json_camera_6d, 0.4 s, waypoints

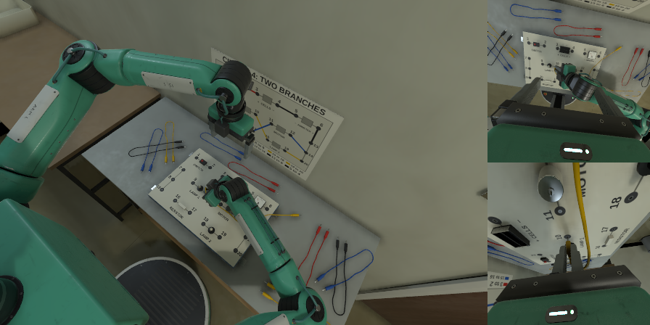R -137 111 901, -51 11 85, -60 66 -45, 9. L -39 -56 665, -6 53 84, 79 54 -28, 110. Base. Camera 898, 6 -53 -84
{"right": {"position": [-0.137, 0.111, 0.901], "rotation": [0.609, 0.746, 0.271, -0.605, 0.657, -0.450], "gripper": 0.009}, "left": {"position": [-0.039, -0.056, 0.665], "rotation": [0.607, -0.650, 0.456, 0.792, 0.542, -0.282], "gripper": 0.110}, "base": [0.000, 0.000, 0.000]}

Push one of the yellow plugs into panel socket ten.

{"right": {"position": [-0.137, 0.113, 0.905], "rotation": [0.614, 0.745, 0.259, -0.605, 0.656, -0.450], "gripper": 0.000}, "left": {"position": [-0.039, -0.056, 0.665], "rotation": [0.607, -0.651, 0.456, 0.792, 0.541, -0.283], "gripper": 0.110}, "base": [0.000, 0.000, 0.000]}
